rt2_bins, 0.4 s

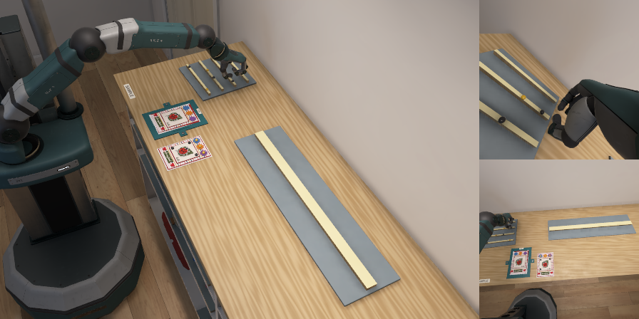R 19 745 51, 0 0 -100, -4 100 0, 3, tips 18 34 106, 18 61 107, 6 43 74. Base. Camera 1261 213 1063, -62 28 -73, 40 91 0

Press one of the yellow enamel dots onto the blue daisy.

0 128 128 128 128 128 128 246 128 128 128 128 128 128 128 128 128 97 128 134
